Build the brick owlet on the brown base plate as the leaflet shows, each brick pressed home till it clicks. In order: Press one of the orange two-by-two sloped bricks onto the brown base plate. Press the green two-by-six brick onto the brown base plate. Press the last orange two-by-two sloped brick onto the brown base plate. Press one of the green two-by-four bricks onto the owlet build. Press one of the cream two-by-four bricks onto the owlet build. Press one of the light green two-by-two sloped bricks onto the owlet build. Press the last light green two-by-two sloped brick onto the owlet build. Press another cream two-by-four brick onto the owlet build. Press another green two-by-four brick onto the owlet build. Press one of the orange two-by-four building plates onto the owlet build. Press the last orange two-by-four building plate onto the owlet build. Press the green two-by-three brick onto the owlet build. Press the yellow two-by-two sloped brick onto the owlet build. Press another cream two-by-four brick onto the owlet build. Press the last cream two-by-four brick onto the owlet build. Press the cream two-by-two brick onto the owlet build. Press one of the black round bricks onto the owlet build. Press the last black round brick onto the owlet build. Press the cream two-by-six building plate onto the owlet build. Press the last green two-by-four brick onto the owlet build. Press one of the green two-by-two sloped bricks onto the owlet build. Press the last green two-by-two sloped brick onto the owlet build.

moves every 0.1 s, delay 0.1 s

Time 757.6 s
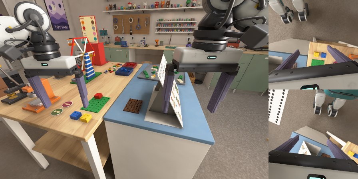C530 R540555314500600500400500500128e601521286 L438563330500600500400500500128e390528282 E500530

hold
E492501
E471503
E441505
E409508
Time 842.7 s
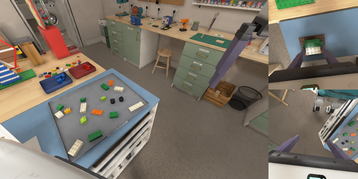C545 R567550297500600500406500534128e614516250 L302636265500600500571500571074e364535238 E520545

L500493500
L501486500
L505475503
L511469509
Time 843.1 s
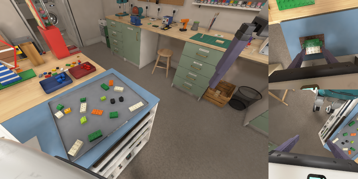C545 R567550297500600500406500534128e614516250 L302633265500600500571500571074e364532237 E520545

L524477520500502500500e505475492
L537491530e504480495
L543500535500502499500
L544502535500503499471
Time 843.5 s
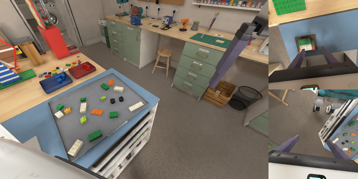C545 R567549297500600500406500534128e614516250 L313623273499600500572501569074e367521234 E520545

L544503536
L543503535500502499500
L543503535500503499500
L543503535501503500500e500497514
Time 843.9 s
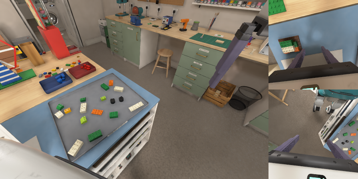C545 R567549297500600500406500534128e614516250 L332624289500600499575501567074e368514238 E520545

L543503535501502500500e499500515
L543503535501502499500e498503519
L543503535500502499500e498505521
L543503535500502500500e498508522
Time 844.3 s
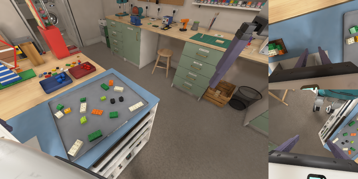C545 R567549297500600500406500534128e614515250 L348625303499600500577501564045e367514246 E520545

L543503534500503500500e498511523
L544503533500503499500e498515525
L545503533500502499500e498519525
L546503532501502500500e499523525
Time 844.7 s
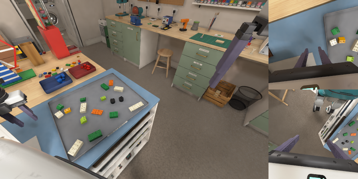C545 R567549297500600500406500534128e614515250 L370626320500600499579500561045e367519257 E520545

L546503531501502500500
L547502530500503500500
L546502530500503500500
L546503530
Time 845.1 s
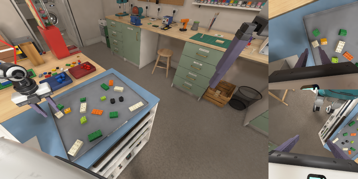C545 R567549297500600500406500534128e614515250 L388627332500600500581500558045e367530269 E520545

L547503530500502499500
L547503530500503500500
L547503530501503500500
L547503530501502500500
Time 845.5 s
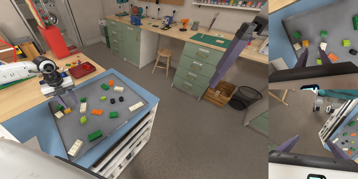C545 R567549297500600500406500534128e614515250 L411629347500600499584501555045e373546284 E520545

L546503530501502500500
L546503529500502500500
L544503528500502500500e536514531
L540504526501502500500
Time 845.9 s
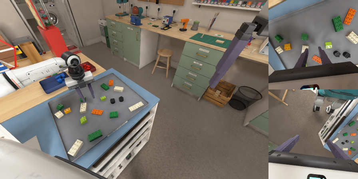C545 R567549297500600500406500534128e614515250 L432630360500600499585500552045e388559300 E520545

L531505520501502500500
L521507513
L510506506501501500500
L503504502
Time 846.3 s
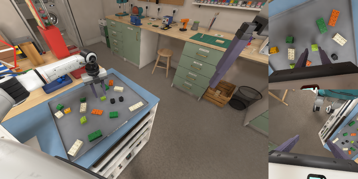C545 R567549297500600500406500534128e614515250 L446632369500600499587501550045e401562309 E520545

hold
hold
hold
hold
hold
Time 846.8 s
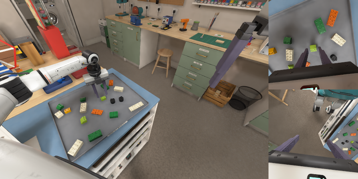C545 R567549297500600500406500534128e614515250 L447633369500600500587500550045e402563309 E520545

L500505499
L500511499
L500514499
L500514499500499500500
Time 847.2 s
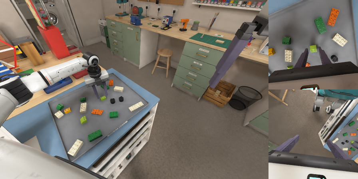C545 R567549297500600500406500534128e614515250 L447636369500600500587500550045e402564309 E520545

L500511500
L500506500
hold
hold
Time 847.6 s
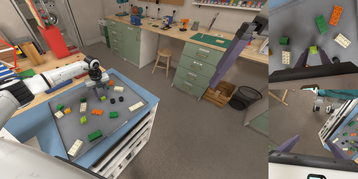C545 R567549297500600500406500534128e614515250 L447640369500600500586500550045e402565309 E520545

L500500500500500500460
L500500500500500500460
L500500500500500500460
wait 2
L500500500500500500490
L500500500500500500490
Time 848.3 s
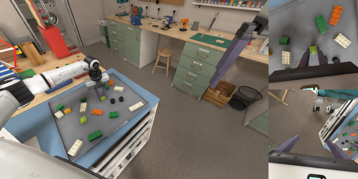C545 R567549297500600500406500534128e614515250 L447640369500600500586500550030e402565309 E520545

L500500500500500500490
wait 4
L500494500
L499486500500501500500
L492476496500502500500
L483471491500504500500
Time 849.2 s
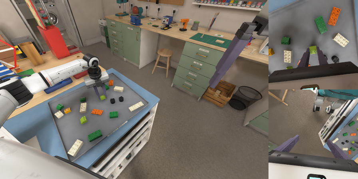C545 R567549297500600500406500534128e614515250 L446636368500600500587500549030e401564309 E520545

L469479484499508500500
L456490478499511500500
L451497475499512499500
L450498475499512499500
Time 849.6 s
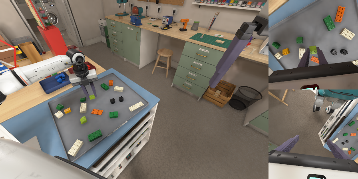C545 R567549297500600500406500534128e614515250 L433628362500600500592500540030e389558301 E520545

L450499475500513500500
L451499475500513500500
L451499475499512500500
L450498475499512500500
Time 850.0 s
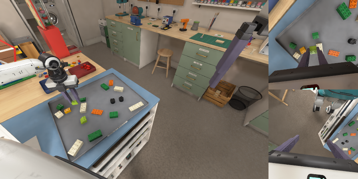C545 R567549297500600500406500534128e614515250 L412628351500600501598499521030e375548286 E520545

L450498475500512500500
L451499474500512500500
L451499474500513501500
L451499474499513501500
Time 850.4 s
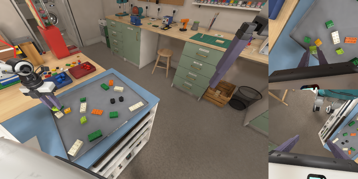C545 R567549297500600500406500534128e614515250 L390627340501600500600499503030e368534272 E520545

L452498473499512500500
L453498470500512500500e498479475
L455499466500513500500e499481474
L457499465500513500500e500484476
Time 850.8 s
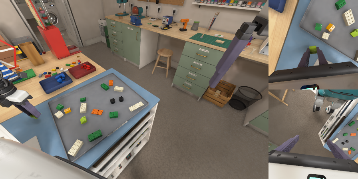C545 R567549297500600500406500534128e614516250 L366627326500600500598500481030e366523262 E520545

L458498464500513501500e501486477
L458498464499513501500e501491478
L458499463499512500500
L458499464500512500500
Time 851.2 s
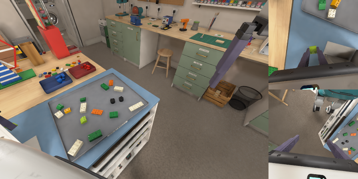C545 R567549297500600500406500534128e614515250 L347626310500600500593500463030e367517251 E520545

L458498464500513500500
L458498464499513500500
L457499464499513501500
L458499465500513501500
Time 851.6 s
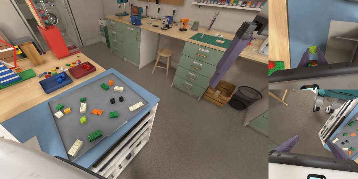C545 R567549297500600500406500534128e614515250 L328625294501600500584500446030e366517243 E520545

L460499466500512501500
L464500469500511500500e497517491
L472504477499508500500
L481508484499506501500
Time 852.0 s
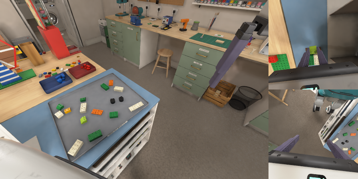C545 R567549297500600500406500534128e614515250 L313625281501600500574500433030e365523239 E520545

L491507492
L497503498
L499501500
hold
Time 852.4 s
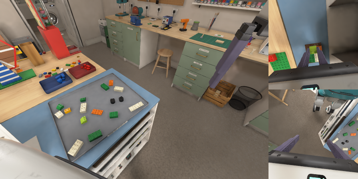C545 R567550297500600500406500534128e614516250 L308628276500600500571500429030e365527239 E520545

hold
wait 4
L500503500
L500507500
L500511501
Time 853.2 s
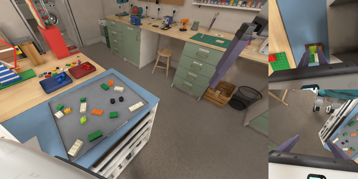C545 R567550297500600500406500534128e614516250 L308629276500600500571500429030e365527239 E520545

L500512500
L499510499500501500500
L499507499
L500504500
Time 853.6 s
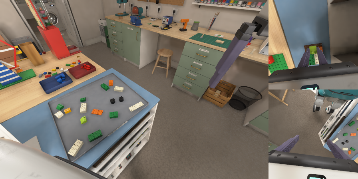C545 R567550297500600500406500534128e614516250 L308633276500600500570500429030e364530241 E520545

L500504500
L500505500
L500507500
hold
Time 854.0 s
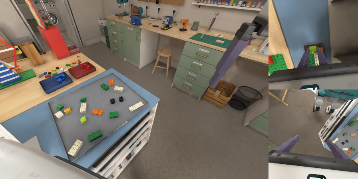C545 R566550297500600500406500534128e614516250 L308635276500600500570500429030e364531242 E520545

hold
L500502500
L500500500500500500515
L500500500500500500512
hold
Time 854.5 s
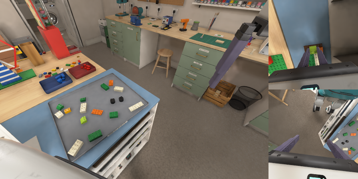C545 R567550297500600500406500534128e614516250 L308635276500600500570500429030e364531241 E520545

hold
L500499500
L500494500
L501487500
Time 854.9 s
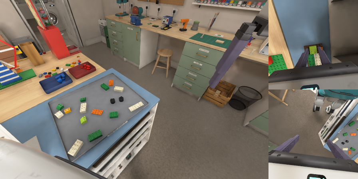C545 R567549297500600500406500534128e614516250 L308635276500600500570500429042e364531241 E520545

L507478505
L516474512500501499500
L528483521500502499500
L538495529500503500503
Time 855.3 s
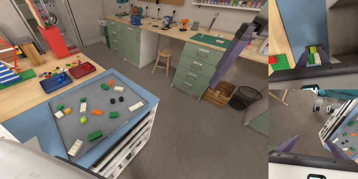C545 R567549297500600500406500534128e614516250 L311627279500600500570500429042e365525239 E520545

L542501533500503500500e503488503
L543502533500503500500
L543502532500503499500
L543503533501503499500
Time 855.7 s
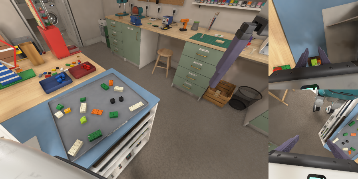C545 R567549297500600500406500534128e614515250 L329625292499600500567500426042e366518241 E520545

L542503533
L542503532500502500500
L543503532500503499500e498506517
L543503533500503499500e498509519
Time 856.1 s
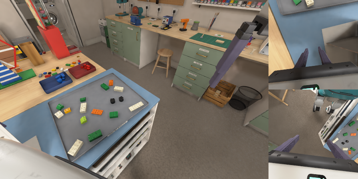C545 R567549297500600500406500534128e614515250 L345626305499600500565500424045e367516248 E520545

L543502534500503500500e498513521
L543503532500503500500
L542502532501503500500
L543502530500503500500
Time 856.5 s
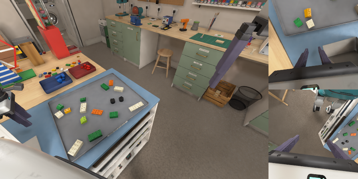C545 R567549297500600500406500534128e614516250 L364628319500600500561500421045e366522257 E520545

L547503524500503499500
L550503516500503499500
L552502505501503500500
L553503497501503500500
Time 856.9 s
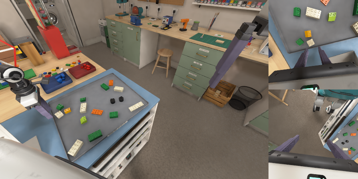C545 R567549297500600500406500534128e614515250 L387629332500600499557500418045e367530267 E520545

L553503495500503500500
L552503494499503499500
L550503494500503499500
L545504495
